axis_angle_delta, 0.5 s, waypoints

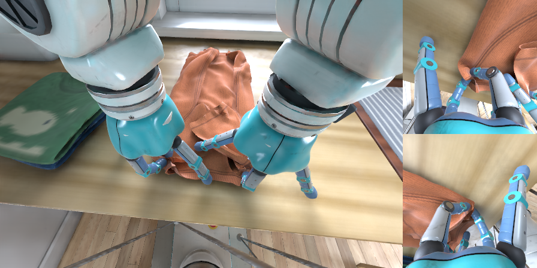R 231 -77 12, -6 3 -100, -91 42 7, 4, tips 0 -8 120, 89 0 114, 0 10 122, -91 0 113. L 247 63 14, -6 -1 -100, 90 -42 -5, 1, tips 0 9 121, 80 0 120, 0 -5 118, -79 0 120. Base. Head 0 56. Camera 148 0 239, 56 0 -83, 0 -100 0

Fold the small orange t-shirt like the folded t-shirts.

right position: 0.3 -0.2 -0.1; rotation: -0.28 0.80 -0.53 0.1; gripper: 0.0; thumb: 0.0 2.4 -1.9; index: -0.3 0.0 0.2; middle: 0.0 -3.6 -3.4; ring: 0.6 0.0 0.4
left position: 0.4 -0.1 -0.2; rotation: 0.56 0.54 0.63 0.1; gripper: 0.0; thumb: 0.0 -2.5 -2.1; index: -0.4 0.0 0.1; middle: 0.0 3.1 -2.9; ring: 0.3 0.0 0.2
